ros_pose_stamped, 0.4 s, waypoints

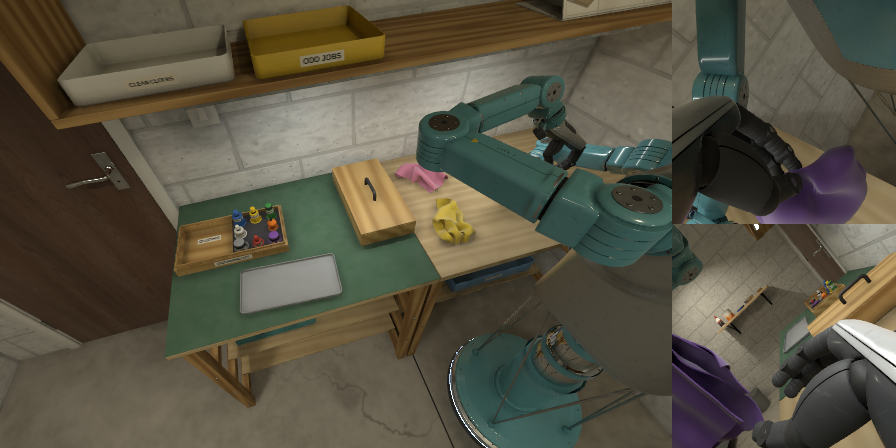R 417 -36 960, -88 48 -7, 48 88 1, 36, tips 15 22 124, 21 72 126, 4 72 125. L 338 1 1083, 0 0 -100, 42 91 0, 0, tips 16 -44 122, 22 -57 124, 4 -55 123. Base. Camera -122 687 1609, 65 -14 -75, -28 -96 -6
right_pose: {position: {x: 0.4171, y: -0.0362, z: 0.9603}, orientation: {x: -0.178, y: -0.708, z: -0.171, w: 0.661}}
right_gripper: {position: 0.0358}
right_thumb: {thumb_x: 0.0151, thumb_y: 0.0216, thumb_z: 0.1241}
right_index: {index_x: 0.0209, index_y: 0.0725, index_z: 0.1255}
right_middle: {middle_x: 0.0040, middle_y: 0.0724, middle_z: 0.1250}
left_pose: {position: {x: 0.3381, y: 0.0012, z: 1.0829}, orientation: {x: 0.216, y: 0.976, z: 0.000, w: 0.000}}
left_gripper: {position: 0.0000}
left_thumb: {thumb_x: 0.0157, thumb_y: -0.0443, thumb_z: 0.1216}
left_index: {index_x: 0.0220, index_y: -0.0573, index_z: 0.1244}
left_middle: {middle_x: 0.0041, middle_y: -0.0553, middle_z: 0.1232}
base: {forward: 0.0000, left: 0.0000, turn_left: 0.000}

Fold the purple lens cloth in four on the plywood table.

right_pose: {position: {x: 0.4137, y: -0.0342, z: 0.9593}, orientation: {x: -0.179, y: -0.708, z: -0.172, w: 0.661}}
right_gripper: {position: 0.0335}
right_thumb: {thumb_x: 0.0151, thumb_y: 0.0231, thumb_z: 0.1241}
right_index: {index_x: 0.0209, index_y: 0.0705, index_z: 0.1255}
right_middle: {middle_x: 0.0041, middle_y: 0.0718, middle_z: 0.1244}
left_thumb: {thumb_x: 0.0175, thumb_y: -0.0586, thumb_z: 0.1154}
left_index: {index_x: 0.0205, index_y: -0.0448, index_z: 0.1194}
left_middle: {middle_x: 0.0045, middle_y: -0.0522, middle_z: 0.1222}
base: {forward: 0.0000, left: 0.0002, turn_left: 0.000}
